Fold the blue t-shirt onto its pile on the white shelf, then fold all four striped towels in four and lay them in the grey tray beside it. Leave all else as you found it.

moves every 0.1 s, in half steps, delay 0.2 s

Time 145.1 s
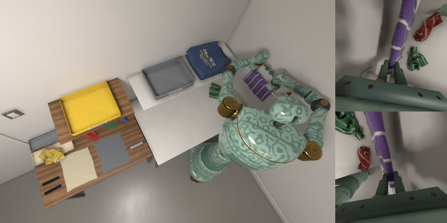C567 R725793430530594515583467544016e746725362 L702792475531594516417535456016e620744432

R499490498502500499497 L499492498
R497492499 L499492498500500500497
R496492498500500500497 L496490498
R495490496 L496490498500500500497
R496490498500500500497 L496490498
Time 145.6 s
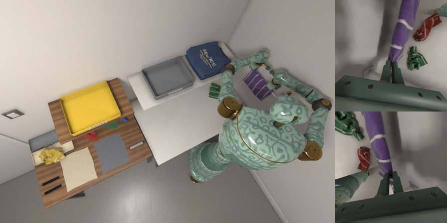C567 R725790430530594516583466544007e746723362 L701790474531594516417535456007e619743433

R499490498 L496490498
R498490497 L496488498
R495488496 L496488498
R496488498 L498490497
L498494497
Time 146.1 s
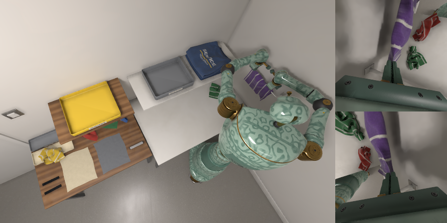C567 R724787430530594516583466544002e746722361 L700787474531594516417535456003e618742433

hold
R499500498
hold
hold
hold
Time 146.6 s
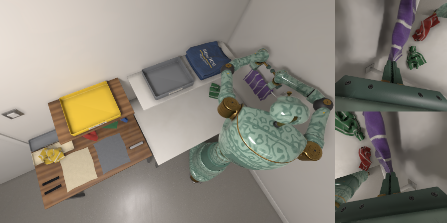C567 R724786429530594516583466544002e746721361 L700786474531594516417535456003e617742433

hold
hold
hold
hold
hold
